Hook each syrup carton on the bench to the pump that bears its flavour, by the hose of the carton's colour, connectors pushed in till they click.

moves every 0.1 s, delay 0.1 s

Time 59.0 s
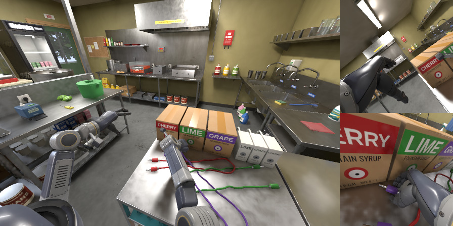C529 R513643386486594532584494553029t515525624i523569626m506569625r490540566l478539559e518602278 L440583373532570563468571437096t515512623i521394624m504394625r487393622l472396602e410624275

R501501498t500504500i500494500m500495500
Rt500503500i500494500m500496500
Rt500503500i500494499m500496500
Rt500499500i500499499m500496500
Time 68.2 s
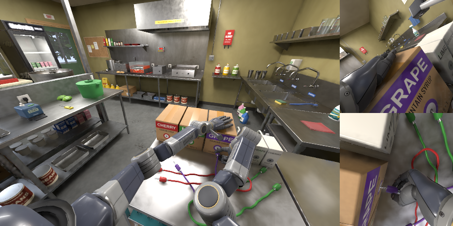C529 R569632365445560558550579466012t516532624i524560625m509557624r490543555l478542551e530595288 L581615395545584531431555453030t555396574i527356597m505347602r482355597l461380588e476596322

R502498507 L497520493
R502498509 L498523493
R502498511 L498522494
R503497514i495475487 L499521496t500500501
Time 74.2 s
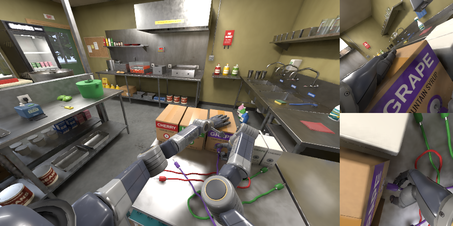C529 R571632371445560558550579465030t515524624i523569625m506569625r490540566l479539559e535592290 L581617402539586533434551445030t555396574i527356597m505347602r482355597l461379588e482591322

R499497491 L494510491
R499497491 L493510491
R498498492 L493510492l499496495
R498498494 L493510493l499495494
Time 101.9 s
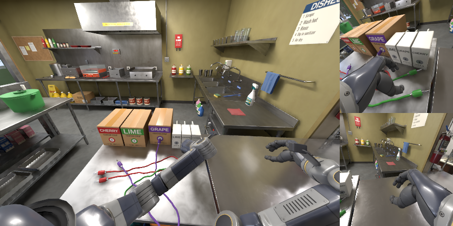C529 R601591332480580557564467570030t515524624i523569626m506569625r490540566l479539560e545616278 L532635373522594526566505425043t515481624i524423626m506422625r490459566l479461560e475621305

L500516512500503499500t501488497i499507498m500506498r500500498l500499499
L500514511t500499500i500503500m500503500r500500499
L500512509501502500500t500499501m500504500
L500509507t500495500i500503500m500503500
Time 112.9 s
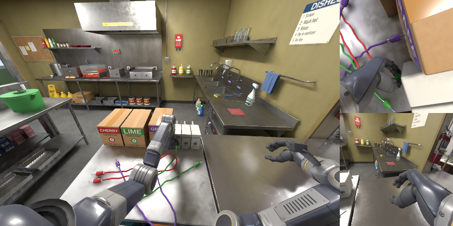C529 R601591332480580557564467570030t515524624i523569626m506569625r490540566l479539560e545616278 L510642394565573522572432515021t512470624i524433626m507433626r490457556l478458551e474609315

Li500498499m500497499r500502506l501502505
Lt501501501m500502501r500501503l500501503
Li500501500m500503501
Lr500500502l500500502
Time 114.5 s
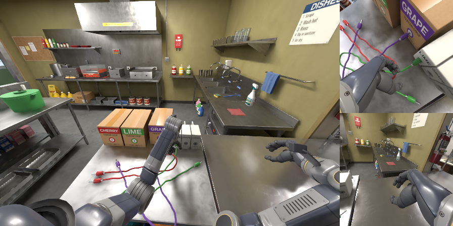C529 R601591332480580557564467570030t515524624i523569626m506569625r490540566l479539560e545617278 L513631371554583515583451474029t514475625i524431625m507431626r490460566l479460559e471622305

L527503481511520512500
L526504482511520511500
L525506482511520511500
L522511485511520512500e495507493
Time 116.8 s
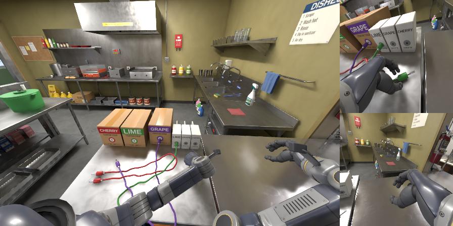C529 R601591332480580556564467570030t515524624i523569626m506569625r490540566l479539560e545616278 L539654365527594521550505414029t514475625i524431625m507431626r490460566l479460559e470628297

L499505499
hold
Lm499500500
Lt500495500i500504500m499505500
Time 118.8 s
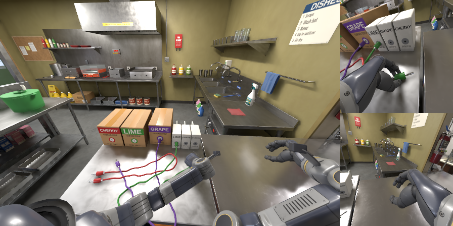C529 R601591332480580557564467570030t515524624i523569626m506569625r490540566l479539560e545616278 L540655366527594522550506414013t514466624i524437626m506437625r490460559l479460554e470628297

hold
Lt506468485r499499499l500499498
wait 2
L494493499498498498500i497520492r500498499
L487481500497495496500
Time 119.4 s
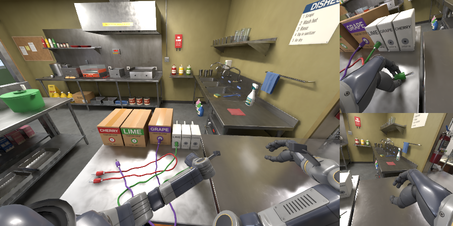C529 R601591332480580557564467570030t515524624i523569626m506569625r490540566l479539560e545616278 L540655365527594522550505414013t514466624i524438626m506438625r490458557l478458551e470628297

L476468503495491493500t505471487i496518493m500513494
L465462504493488490500t504477491i496514495m500510496
L453469504492486489500t505476490i496515494e485501503
L445480504491485488500t505472488i496517493m500512495e480504499
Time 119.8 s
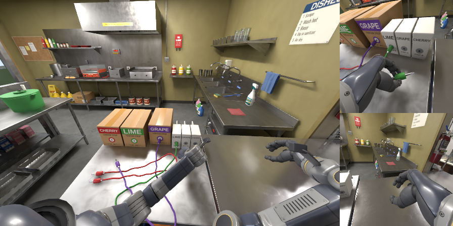C529 R601591332480580557564467570030t515524624i523569626m506569625r490540566l479539560e545616278 L525641367537591518565489425013t515466624i525438626m506438625r490457556l478458550e465628298

L443485504491485488500t505469486i496519493m500514494
L443486503491485488500t505471487i496518493m500513494
L442488504491485488500t504477491i497515495m499510496
L442491505491485489500
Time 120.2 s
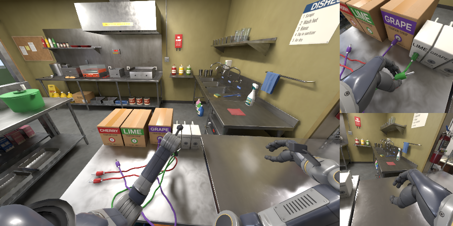C529 R601591332480580557564467570030t515524624i523569626m506569625r490540566l479539560e545616278 L500634369551585516576465444013t515466624i524437626m506438625r490457556l478458550e458631296

L442494505491485489500t503477491m499509496
L442496505492486489500
L442500506492486489500e483498503
L442504507491485489500
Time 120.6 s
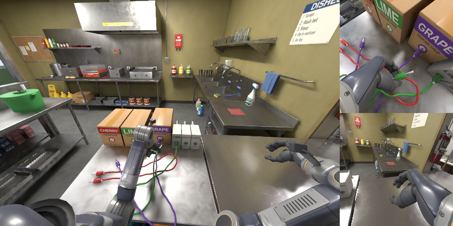C529 R601591332480580557564467570030t515524624i523569626m506569625r490540566l479539560e546616278 L475633372561577518578446468013t516466624i524437626m505439625r490457556l478458550e452631296

L442506508491485488500
L444508507492486489500
L444509507492486489500t502475491i498517494m500510496
L445509509492486489500t502472489i497518493m500511495
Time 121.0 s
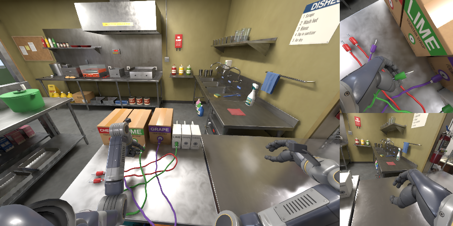C529 R601591332480580557564467570030t515524624i523569626m506569625r490540566l479539560e546616278 L449636376570567523570429493013t516466624i524437626m505439625r490457556l478458550e445628299

L455513514493487490500t502475490i497516494m500509496
L467516517494489492500t503472488i497517493m500511495
L479514515496492495500t503469486i497519493m500513494
L488510511498495497500t504468485i497520492
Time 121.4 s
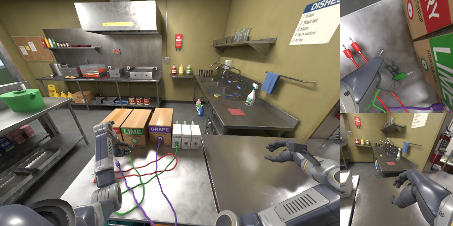C529 R601591332480580556564467570030t515524624i523569626m506569625r490540566l479539560e546616277 L434642383574560529560421511013t515466624i524438626m506439625r490457556l478458550e440622304

L496504505499498499500
Lt503471487i496518493m500512494
L501499498t503474489i496516494m499511495
Lt502477491i496515495m499509496
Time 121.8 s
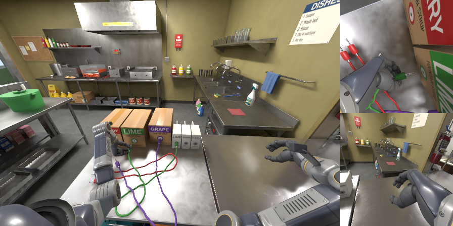C529 R601591332480580557564467570030t515524624i523569626m506569625r490540566l479539560e546616278 L432644384574560530559420513013t515466624i524438626m506438625r490457556l478458550e439621306

hold
hold
L500499499
L500499500
L501498505499503500500
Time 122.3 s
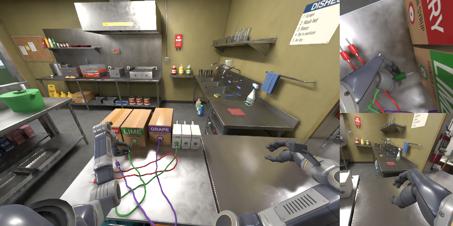C529 R601591332480580556564467570030t515524624i523569626m506569625r490540566l479539560e546616277 L433644384574560530559420513013t514466624i524438626m506438625r490457556l478458550e439621306

L502497510498507500500
L501497511499508500500
L501498510499507500500
L501498507
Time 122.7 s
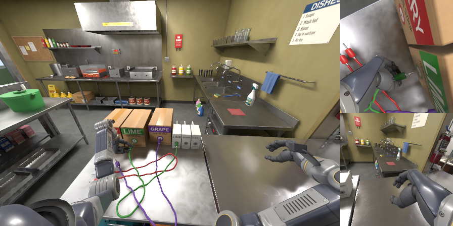C529 R601591332480580557564467570030t515524624i523569626m506569625r490540566l479539560e546616277 L433643388577560523560420510013t514466624i524438626m506438625r490457556l478458550e438617310

L501498505
L501499504
L501498505
L501498505
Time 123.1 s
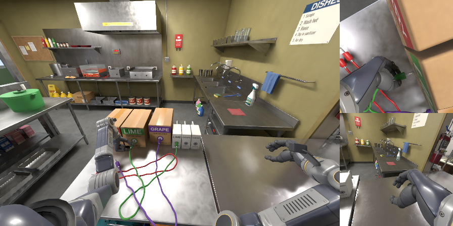C529 R601591332480580557564467570030t515524624i523569626m506569625r490540566l479539560e546616278 L433643392577560520560420509013t514466624i524438626m506438625r490457556l478458550e437613313

L501499505
hold
hold
hold
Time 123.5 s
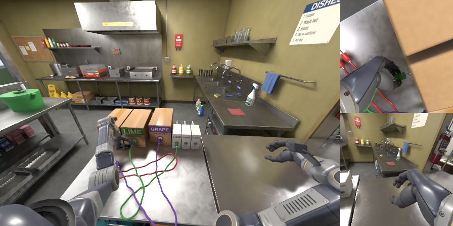C529 R601591332480580556564467570030t515524624i523569626m506569625r490540566l479539560e546616277 L433643394577560520560420509013t514466624i524438626m506438625r490457556l478458550e437611314

hold
hold
L501498498
L502498498
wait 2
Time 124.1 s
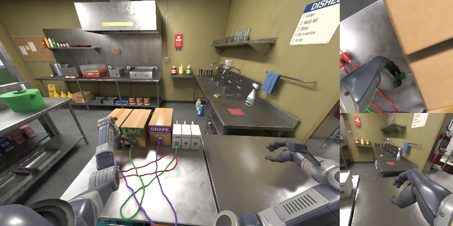C529 R601591332480580556564467570030t515524624i523569626m506569625r490540566l479539560e546616277 L434643394577560520560420509013t514466624i524438626m506438625r490457556l478458550e437611314

hold
L501499501
L501499504
L501498505
L501498505t505475490i497517493m500512495
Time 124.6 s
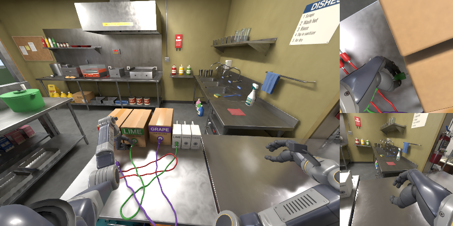C529 R601591332480580557564467570030t515524624i523569626m506569625r490540566l479539560e546616278 L434643395577560520560420509013t513466624i524438626m505438625r490457556l478458550e437610315

L501498505t506472488i497519492m500514493
Lt506469486i497520492m500515493
hold
Lt506468486
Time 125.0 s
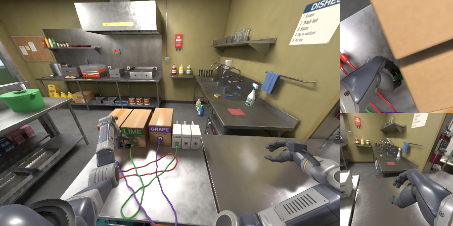C529 R601591332480580556564467570030t515524624i523569626m506569625r490540566l479539560e546616278 L433643396577560520560420509013t513466624i523438625m506438625r490457556l478458550e436609316

R499500498 Lt504476490i498515494m500511495
R488505500499498500500 L501499499t501491498i499505499m500504499
R474511502497497500500 Lt500501500i500499500m500499500
R459516503495495499500 Lt500502500i500498500m500498500
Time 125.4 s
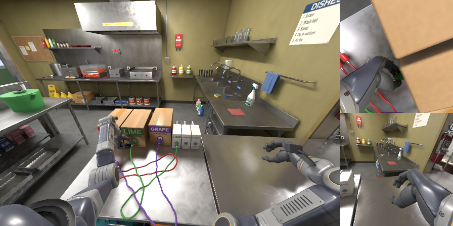C529 R595594333479581554562468572030t515524624i523569626m506569625r490540566l479539560e542619275 L433643396577560520560421509016t513468625i523437626m506437625r490457556l478458550e436609316

R449520504494494499500 Lt500503500i500497500m500497500
R445522504494493500500 Lt500503500i500496500m500496500
R445522504494493500500e479514472 L498497497t501507500i500495500m500493500r500502503l500502504
R446522505494493499500e481511473 L490490493t501505500i500497500m500495500r500503504l500501503
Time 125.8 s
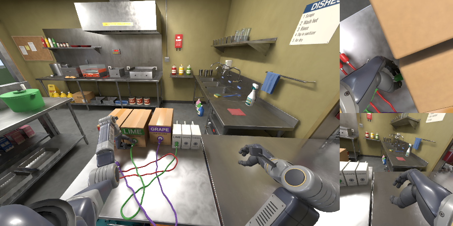C529 R571603335475586544554475580030t515524624i523569626m506569625r490540566l479539560e533627262 L433643396577560520560420508025t513472625i524432626m506432625r490458557l478459551e436609316

R446522505494493499500 L482483488501501501500t501503500m501499500r500501505l501502505
R450520504494494500500 L485477476505505504500t501501500r500501503l501501503e491512488
R454518503494494500500 L495476464508508507500e496525478
R454518503495494500500 L501477463511511509500r500500502l500500502
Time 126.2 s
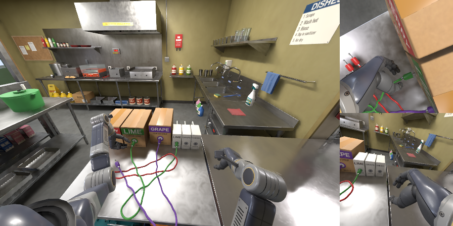C529 R548613337472590533546482587030t515524624i523569626m506569625r490540566l479539560e528631252 L428634386575563519565424499029t515475625i524431626m507431625r490460562l479461556e434615310

R450520504495494500500 L505478472514515511500r500500502
R447522505494493500500 L508480483515517512500r500500502l500500502
R447521505494493499500 L508483492516517512500r500500502l500500502
R451519505494494499500 L507485496516516513500r500500502
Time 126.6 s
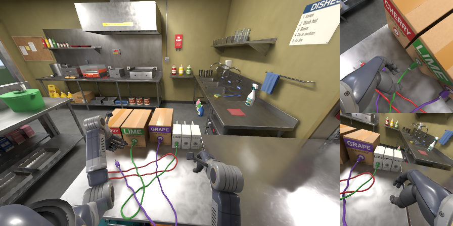C529 R525623339470593522536490593030t515524624i523569626m506569625r490540566l479539560e525632247 L430626379567572518573440467029t515475625i524431626m507431625r490460564l478461558e434623302

R456517504495495500500 L507485496516516513500r500500502
R470512502497496501500 L508484496517516512500
R488505499 L508484496517516512500
L508484496516516513500
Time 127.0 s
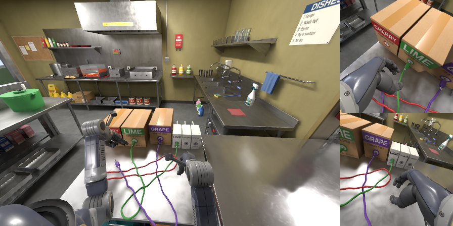C529 R511628340469594515531495595030t515524624i523569626m506569625r490540566l479539560e523631246 L432620377557579522570467437029t515475625i524431626m507431625r490460566l478461559e436627296

R502499499500500500500 L508485495516516513500
R501499499 L508485495517516513500
L508485496517516512500
L507486496516516512500
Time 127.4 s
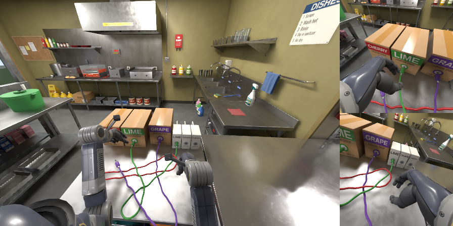C529 R511628340469594515531495595030t515524624i523569626m506569625r490540566l479539560e523631246 L435614377547583530555499417029t515475625i524431626m507431625r490460566l478461559e436631290

L507486495516516513500
L507485495516516513500
L507485495517516513500
L507486496517516512500
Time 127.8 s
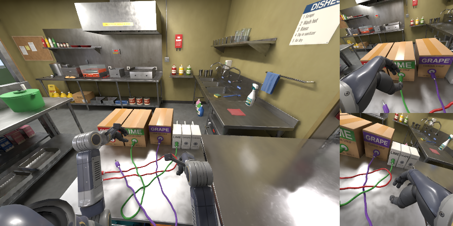C529 R511628340469594515531495595030t515524624i523569626m506569625r490540566l479539560e523631246 L438608375538583540530530409029t515475625i524431626m507431625r490460566l478461559e437634284

L507486496516516512500
L507486495516516513500
L506486495517516513500
L506487495517516513500
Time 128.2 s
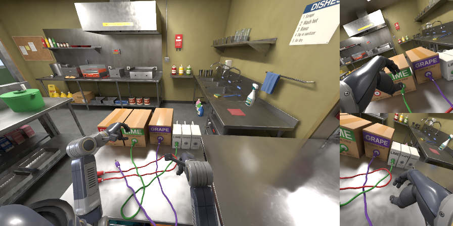C529 R511628340469594515531495595030t515524624i523569626m506569625r490540566l479539560e523631246 L440602375534579552499555417029t515475625i524431626m507431625r490460566l478461559e437636280

L506487495516516513500
L506488496514515511500
L505489497513513510500
L504492497509509507500
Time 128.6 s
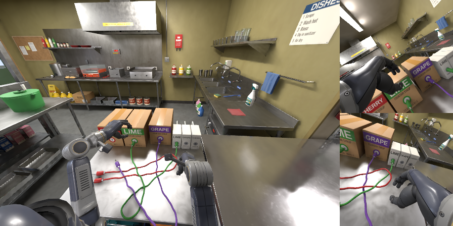C529 R511628340469594515531495595030t515524624i523569626m506569625r490540566l479539560e523631246 L442597374533573560474568432029t515475625i524431626m507431625r490460566l478461559e436636280

L502496498504504503500
hold
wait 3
R501499499 L501499498
R502499499e496499500
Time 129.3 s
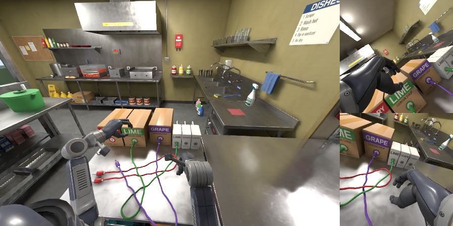C529 R511628340469594515531495595030t515524624i523569626m506569625r490540566l479539560e523631246 L443595374534571562467571437029t515475625i524431626m507431625r490460566l478461559e435635280

hold
hold
hold
B500501501
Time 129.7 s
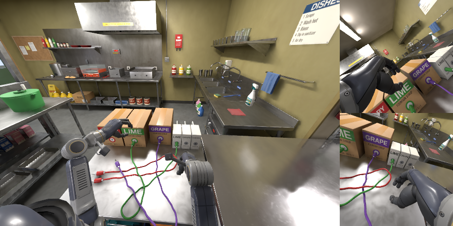C529 R512628340469594515531495595030t515524624i523569626m506569625r490540566l479539560e522630246 L443595374534571562467571437029t515475625i524431626m507431625r490460566l478461559e435635281

B500508511
R500500499 B501520528
B501532544
B500539554
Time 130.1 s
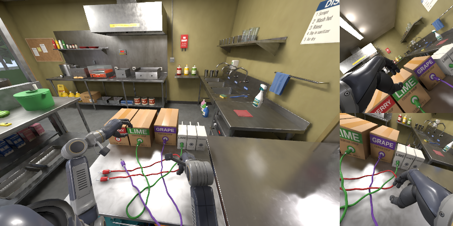C528 R511627341469594516531494595030t515524624i523569626m506569625r490540566l479539560e520631249 L442594374533571563467571438029t515475625i524431626m507431625r490460566l478461559e433636283

B497544562
B499541554
B504529530
B506513511
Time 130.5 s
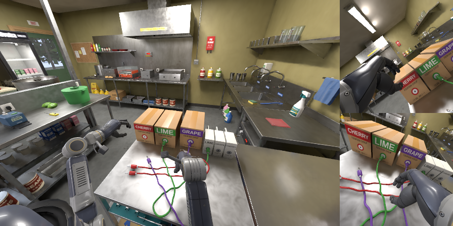C529 R511629342471595514531496595030t515524624i523569626m506569625r490540566l479539560e526629246 L441599376535571561469570436029t515475625i524431626m507431625r490460566l478461559e440634279

B501505511
B496509524
B492522539
B492534553
